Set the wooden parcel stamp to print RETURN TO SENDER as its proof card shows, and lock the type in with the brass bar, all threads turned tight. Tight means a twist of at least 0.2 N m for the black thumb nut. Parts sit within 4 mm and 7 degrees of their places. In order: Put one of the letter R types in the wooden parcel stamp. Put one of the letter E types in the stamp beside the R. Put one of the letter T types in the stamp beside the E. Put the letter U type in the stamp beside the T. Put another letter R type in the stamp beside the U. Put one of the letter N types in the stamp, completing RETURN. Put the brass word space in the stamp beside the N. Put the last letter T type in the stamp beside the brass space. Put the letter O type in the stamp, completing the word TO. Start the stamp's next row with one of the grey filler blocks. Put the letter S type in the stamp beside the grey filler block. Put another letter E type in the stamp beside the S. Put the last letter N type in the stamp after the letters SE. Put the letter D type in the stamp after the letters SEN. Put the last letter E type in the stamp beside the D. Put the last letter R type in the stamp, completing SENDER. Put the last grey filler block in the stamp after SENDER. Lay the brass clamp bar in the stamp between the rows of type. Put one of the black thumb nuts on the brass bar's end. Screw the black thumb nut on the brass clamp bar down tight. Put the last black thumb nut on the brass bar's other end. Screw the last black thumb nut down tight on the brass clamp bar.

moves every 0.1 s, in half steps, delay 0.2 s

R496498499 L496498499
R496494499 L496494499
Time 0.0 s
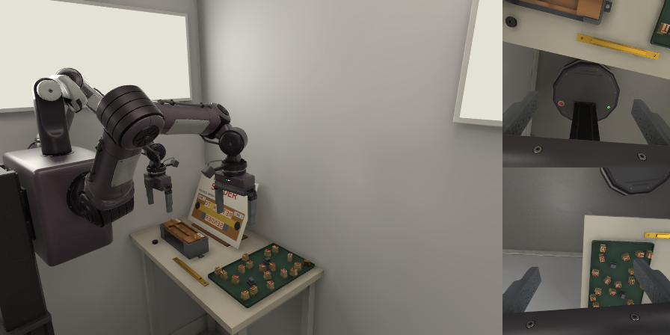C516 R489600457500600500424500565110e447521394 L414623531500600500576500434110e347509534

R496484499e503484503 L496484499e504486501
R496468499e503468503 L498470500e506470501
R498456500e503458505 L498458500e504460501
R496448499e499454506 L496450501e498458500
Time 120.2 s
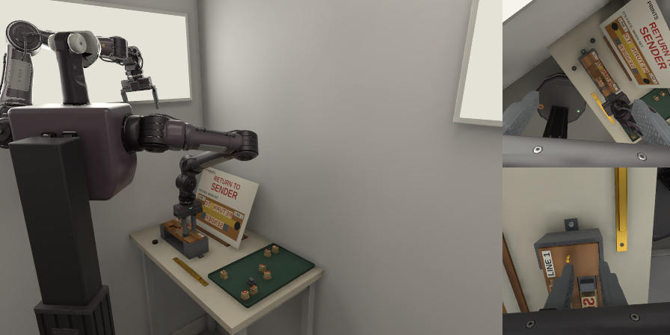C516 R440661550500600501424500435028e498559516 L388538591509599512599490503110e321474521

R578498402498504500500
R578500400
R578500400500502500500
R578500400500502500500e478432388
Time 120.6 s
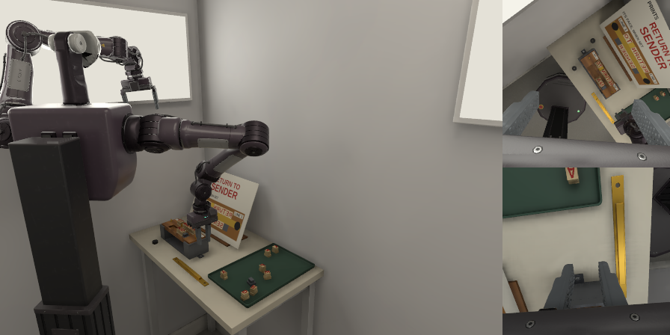C516 R457661528500600500422500437028e502546488 L387538591509599512599490503110e321474522

R580502400500502500500
R580512402500504500500
R578532400
R578550402500502498500e493488488
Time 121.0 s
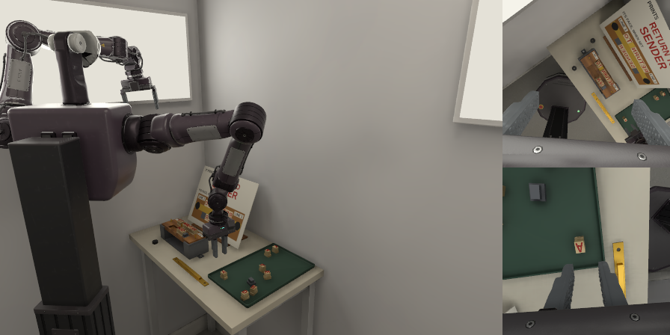C516 R475662506500600500421500439028e496531467 L387538590509599512599490503110e321474522

R577560406
R565554419500502500500e514516528
R542534446e516512537
R519516472e511506530
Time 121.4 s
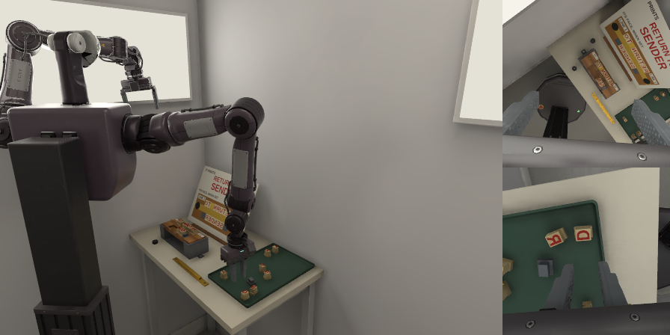C516 R492675486500600500420500440028e497531468 L388538591509599512599490503110e321474522

R505504489
hold
hold
hold
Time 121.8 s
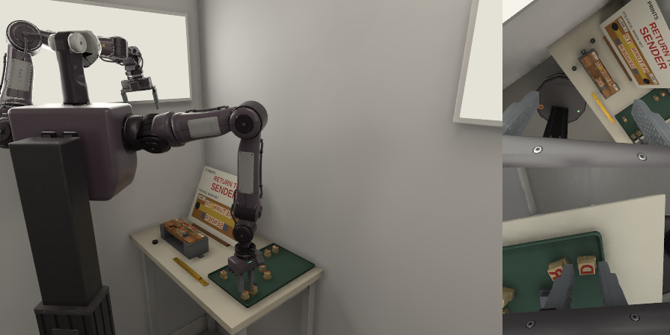C516 R495677483500600500420500440028e498532472 L387538591509599512599490503110e321474522

hold
hold
R498500500
R498500500
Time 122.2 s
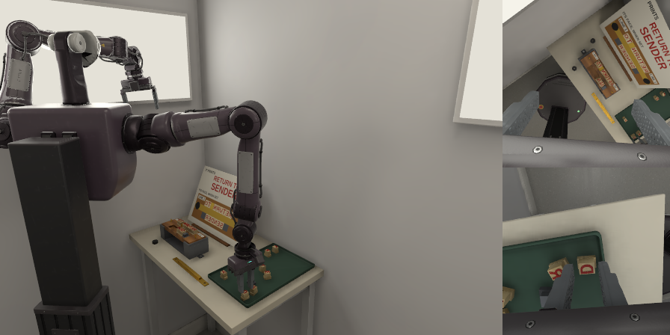C516 R495677482500600500420500440028e498532472 L388538591509599512599490503110e321474522

R499500498
hold
hold
R499506498
R499516498
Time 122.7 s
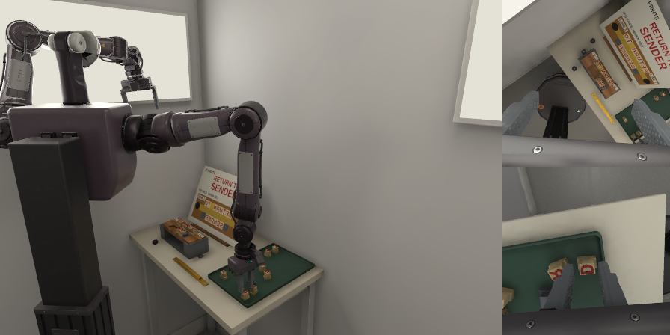C516 R495677483500600500420500440028e498533472 L387538591509599512599490503110e321474522

R499522498e511522531
R499522498
R497516497
R496508499500500500486
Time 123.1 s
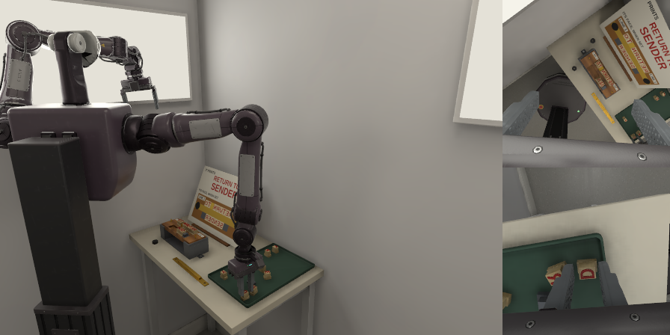C516 R495681482500600500420500440028e500535476 L387538591509599512599490503110e321474522

R499502498
hold
hold
R498498500
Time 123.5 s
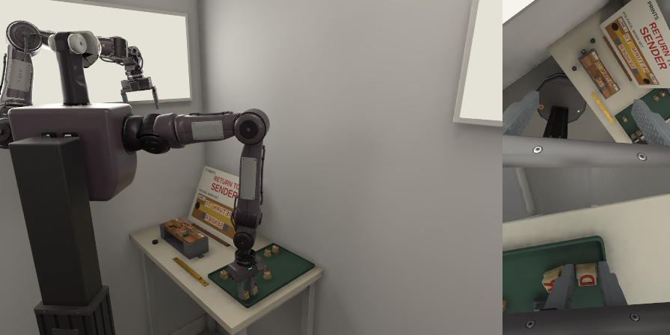C516 R495683482500600500420500440021e501538478 L388538591509599512599490503110e321474522

R498486500500500498491
R496468499
R491438504500492500500
R482412516500482500500
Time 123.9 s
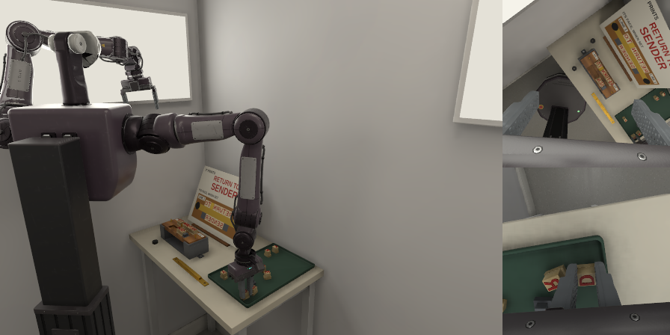C516 R495682483500600500420500440019e500537477 L388538591509599512599490503110e321474522

R463406540500460500500
R443414564500436500500
R433444578500424500500
R430474582500420502500
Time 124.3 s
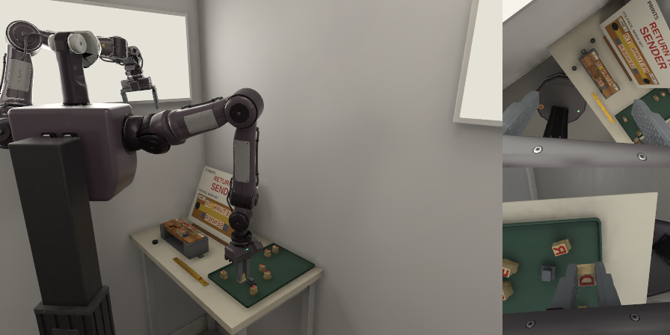C516 R489663489501600500436500423019e493519468 L387538590509599512599490503110e321474522

R430492584500418502500
R430498582500418500500
R429500579500420500500
R427498581500420500500
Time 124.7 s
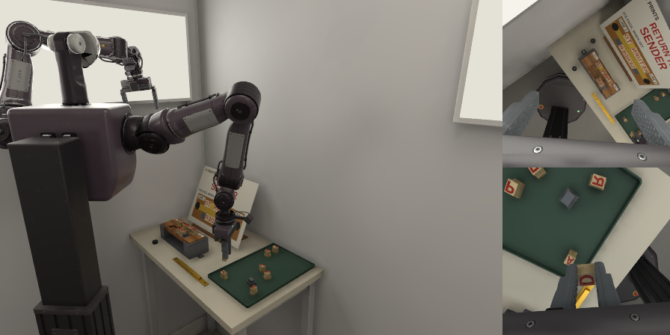C516 R476657505500600500484500401019e496522473 L387538591509599512599490503110e321474522

R429498581500420500500
R429498581500420500500
R430500582500422498500
R430500582500422498500
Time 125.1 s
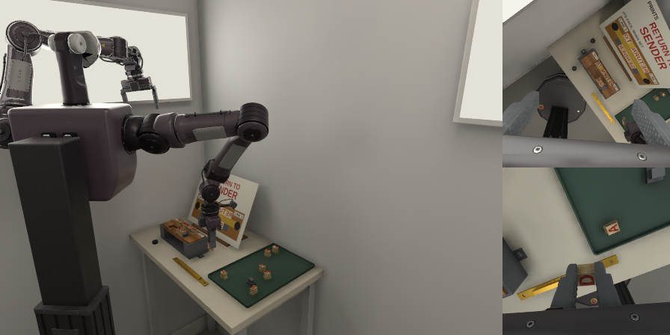C516 R461657524500600500546500411019e502538484 L387538591509599512599490503110e321474522

R430498582500420500500e481586592
R429498579500420500500e472572596
R429498579500420500500e462564598
R429500579500420500500e455548600
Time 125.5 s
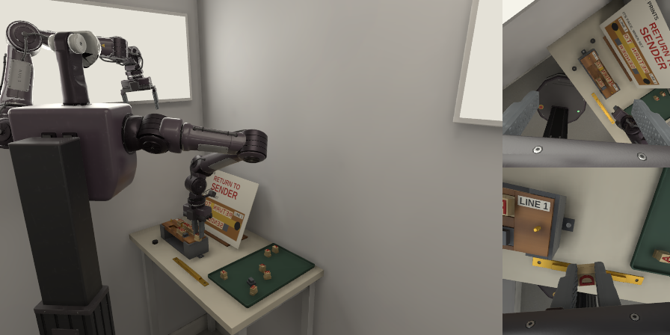C516 R446658542500600500589500454019e501559503 L388538591509599512599490503110e321474522

R429500581500420500500e449518609
R429498579502422500500e444488612
R431498578502424500500e441466607
R439498572500428500500e438466592
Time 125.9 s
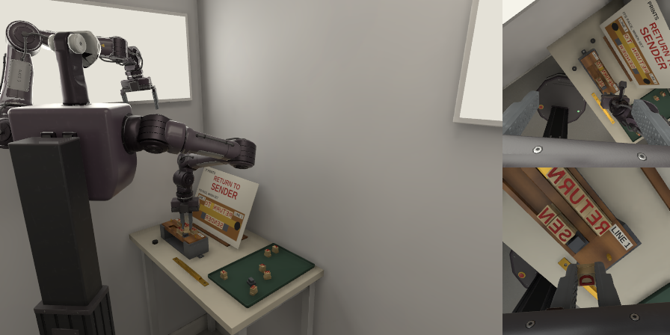C516 R428658563500600500597500522019e487568532 L387538591509599512599490503110e321474521

R457498551500448500500e452480560
R475500527502472500500
R490500508502488500500
hold
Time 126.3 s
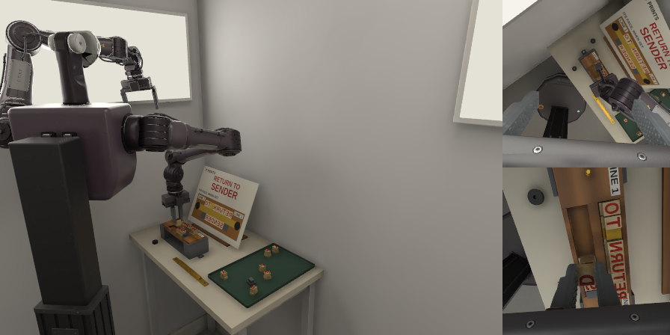C516 R417658577501600500577500563019e478563546 L387538591509599512599490503110e321474521

hold
hold
R496512501
R496526501501500502500
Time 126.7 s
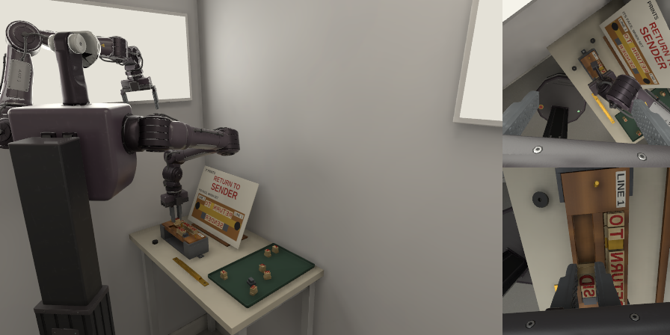C516 R417658578500600500575500566019e477563546 L388538590509599512599490503110e321474521

R496532499
R499530496
R499524494
R501518496
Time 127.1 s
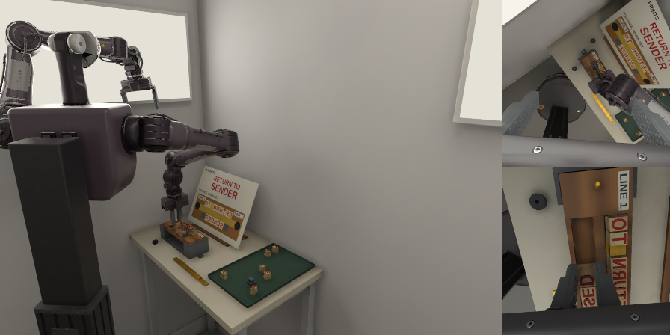C516 R416664578499600501575500566019e477566546 L387538591509599512599490503110e321474521

R499512494
R499506494
R499504494
R499504494
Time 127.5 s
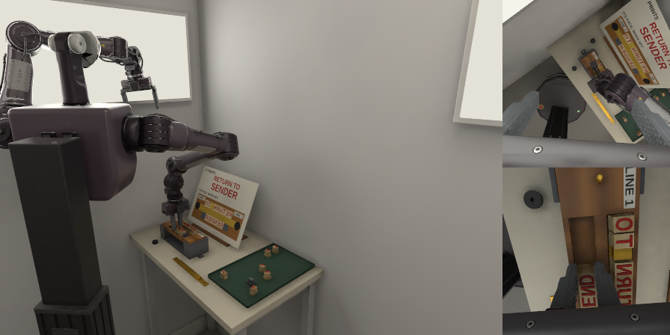C516 R416668577499600501575500566019e476567545 L388538591509599512599490503110e321474521

hold
hold
R499498498500500500500
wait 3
R499498498500500500510
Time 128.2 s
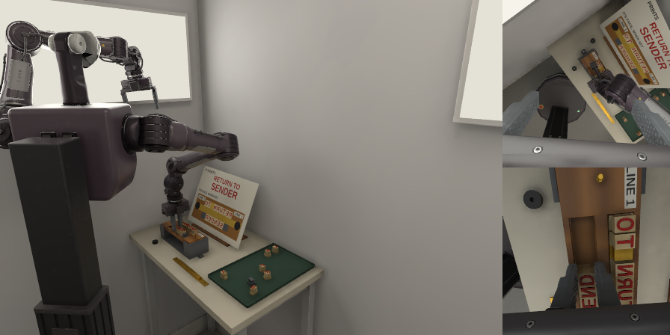C516 R417668577499600501575500566019e477567545 L387538591509599512599490503110e321474521

R499498498500500500509
hold
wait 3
R498494500
R498484500
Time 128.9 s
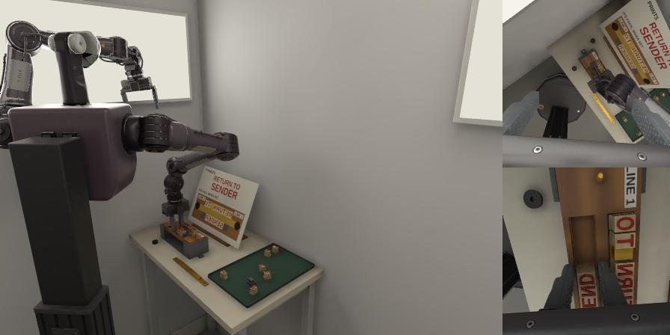C516 R417668577499600501575500566028e477567545 L388538591509599512599490503110e321474521

R503474497
R514464487500502498500
R536466472500506498500
R567482453500510500500
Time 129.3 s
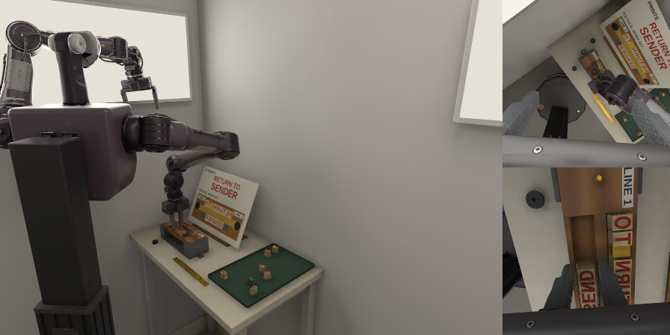C516 R417665577499600501575500566028e478566545 L387538591509599512599490503110e321474521

R590494436498512500500
R601498426498514500500
R604500427500514500500
R603500426500514500500
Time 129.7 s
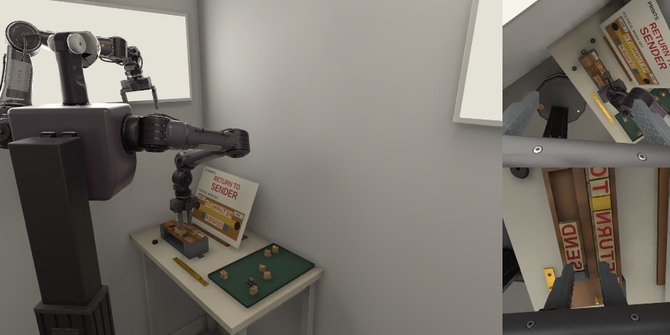C516 R431661568500600501580500561028e489562532 L387538591509599512599490503110e321474521

R601498426500514500500
R600498428500514500500
R602498428498514500500
R604498427498514500500
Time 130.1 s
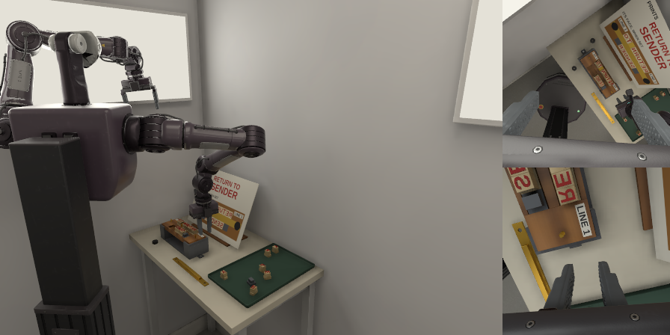C516 R454661552499600501586500551028e501554506 L388538591509599512599490503110e321474521

R604500427500514500500
R603504426500514500500e489466419
R603514426500514498500e486474433
R604534429500514498500e491484463
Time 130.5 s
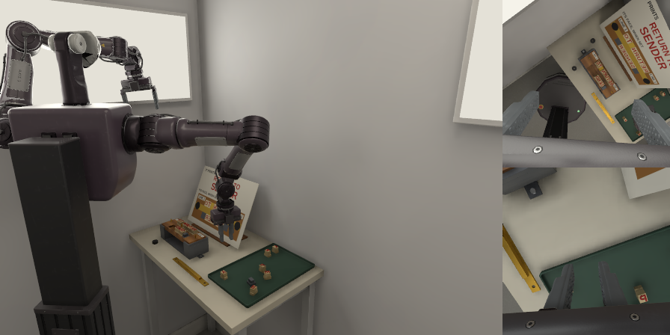C516 R478661536499600501591500542028e502544482 L388538591509599512599490503110e321474522

R603552426498514500500e498494493
R597560431500514500500e503504511
R585554440500512498500e505510520
R555534460500508498500e505510520
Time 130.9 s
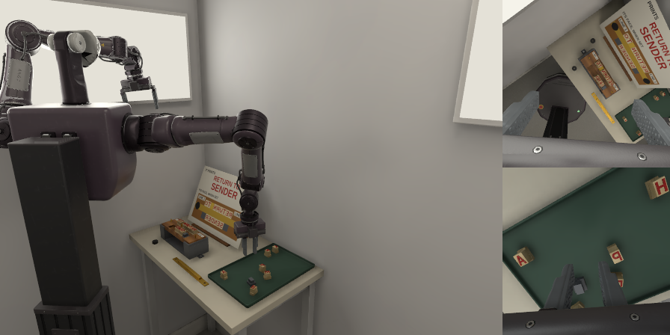C516 R504670518500600500595501530028e500540474 L387538591509599512599490503110e321474522

R526514478e503510511
R508502492
hold
hold
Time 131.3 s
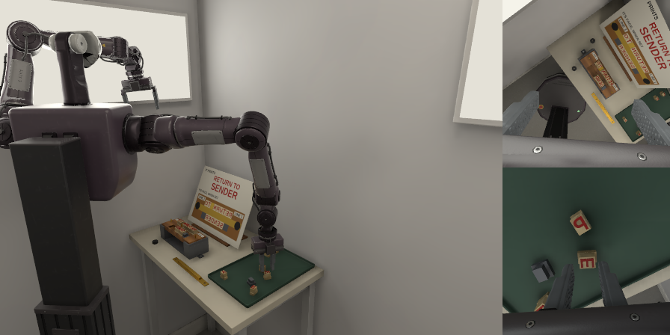C516 R515677510500600500597500526028e500541476 L388538591509599512599490503110e320474522

hold
R496508499
R496518499500502500500
R496522499
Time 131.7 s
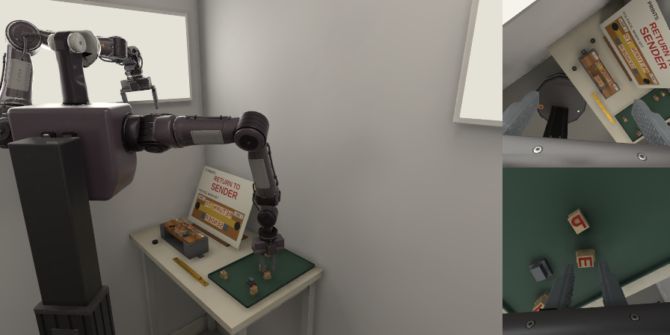C516 R515677511500600500597500526028e500541476 L387538591509599512599490503110e320474522

R498520500
R496516499
R497510497500500500486
hold
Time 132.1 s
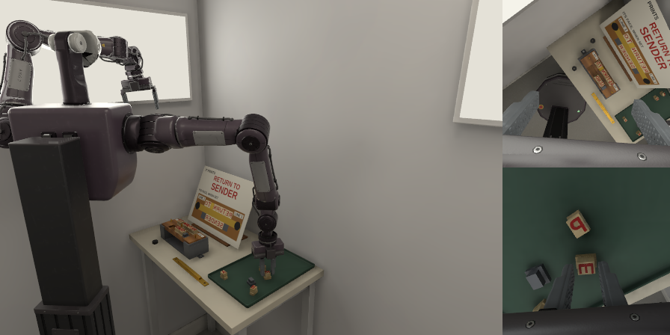C516 R515682511500600500597500525028e501544480 L388538591509599512599490503110e321474522

hold
hold
R498498500
hold
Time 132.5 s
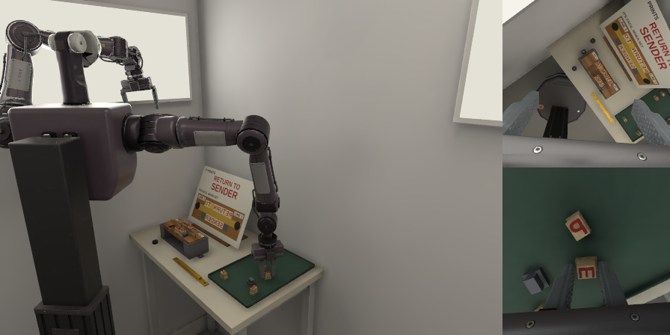C516 R515683511500600500597500525028e502545482 L388538591509599512599490503110e320474522

R498496500500500500491
R498484500
R496466499500502498500
R486436505500510498500
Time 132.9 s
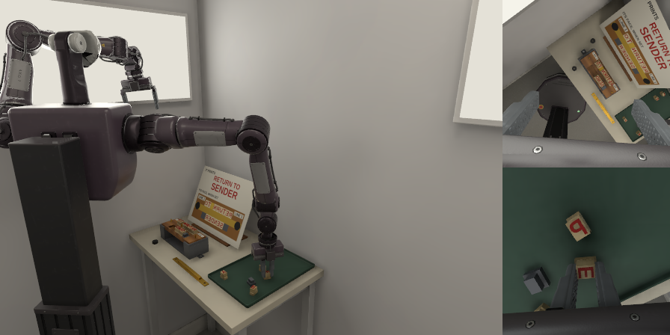C516 R514683511500600500597500525019e502545482 L388538591509599512599490503110e320474522

R471410518500520500500
R439404539500544502500e481478442
R410414558500566502500e488498466
R394446571500578500500e503516505
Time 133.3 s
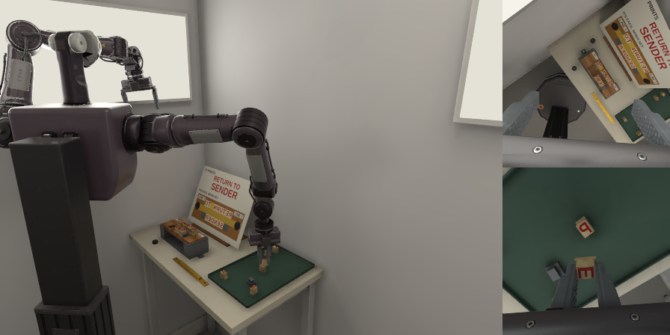C516 R508665515500600500600500506019e498537468 L388538590509599512599490503110e320474522

R389478574498582500500e518528546
R391494576500582500500e524536572
R391498574500582500500
R392498572500582500500
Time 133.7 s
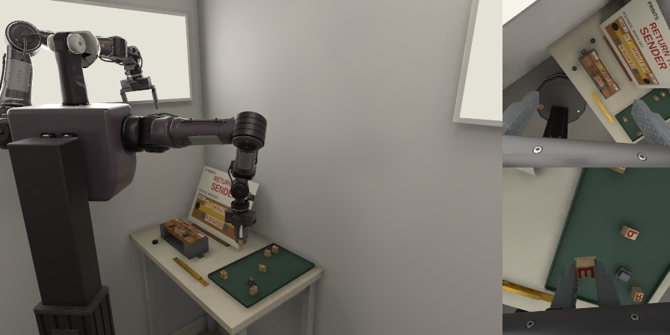C516 R487658530500600500589500455019e499540471 L387538591509599512599490503110e321474522

R392498570500580500500
R390498570500580500500
R390498572502582500500
R390498572502584500500e468530632
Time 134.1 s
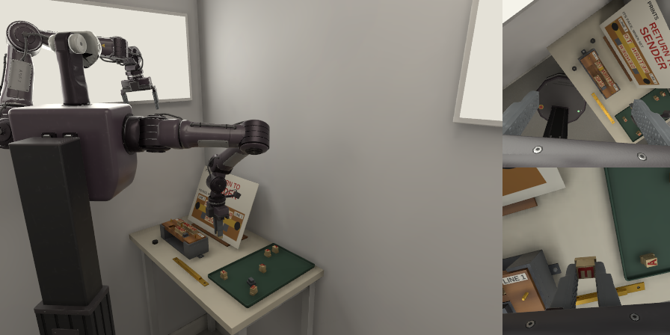C516 R464658546500600500547499412019e502549493 L388538591509599512599490503110e321474522

R389498574500584500500
R391498574500584500500
R390500572500584500500
R392498570502582500500
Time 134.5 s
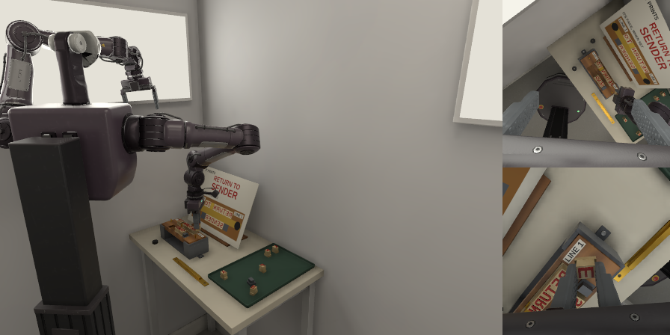C516 R440658563500600500485500401019e496556522 L388538591509599512599490503110e321474522

R397498565502576500500e419526587
R425500545500556500500e435516562
R456500526500534500500e460500538
R481500512502516500500
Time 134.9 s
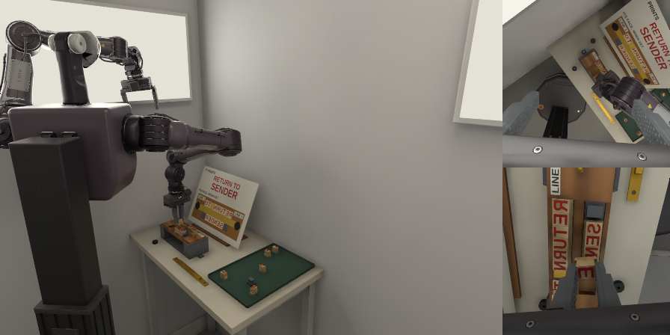C516 R416658579501600499430500428019e476564547 L387538591509599512599490503110e321474521

hold
hold
R499498498500500500500
R499500498
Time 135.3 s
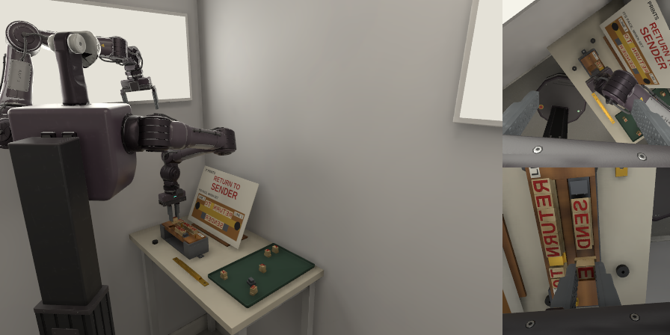C516 R413658581500600500425500434019e474563549 L388538591509599512599490503110e321474521

R498510500
R500524500500500502500
R499530498
R500530498
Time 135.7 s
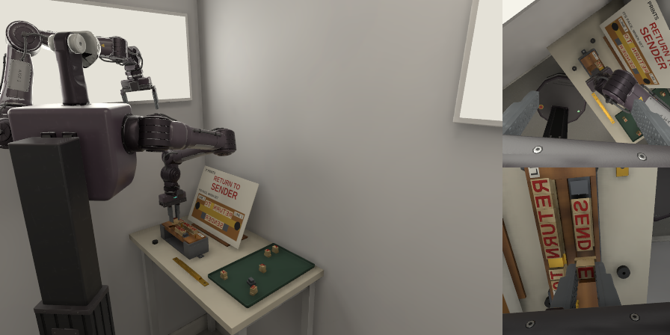C516 R413660581500600500425500434019e474564549 L387538591509599512599490503110e321474521

R499524496
R501518496
R501512494
R499506494
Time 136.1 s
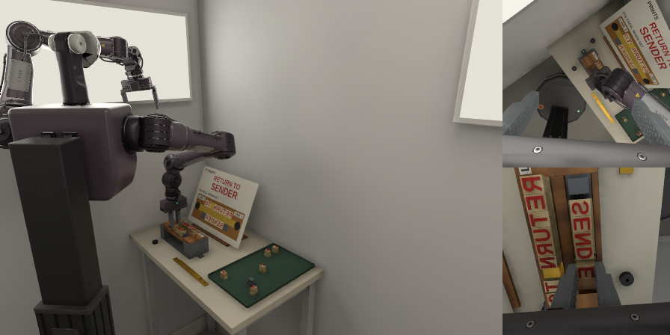C516 R414666581499600500425499434019e473567548 L388538591509599512599490503110e321474521

R499504494
R499504496
hold
hold
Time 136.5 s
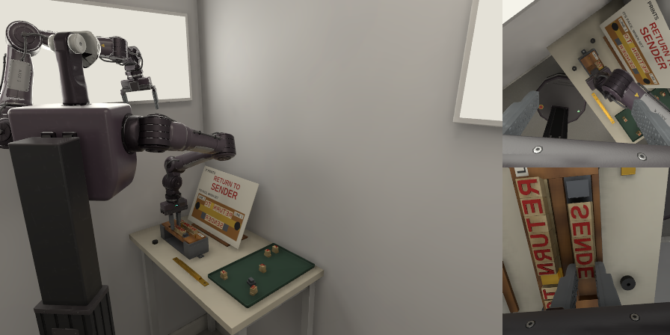C516 R414668580499600500425499434019e473568548 L388538591509599512599490503110e321474521

R499500498500500500510
R499500498500500500509
hold
R499500498
R498492500
R498480500
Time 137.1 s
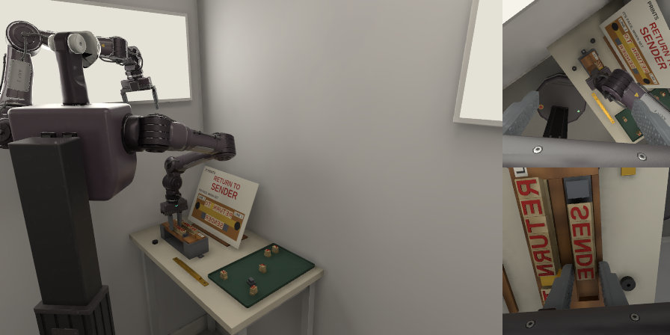C516 R414669580499600500425499434029e473568548 L388538591509599512599490503110e321474521

R504468493
R517462480
R537468458500496500500
R565484429500494500500
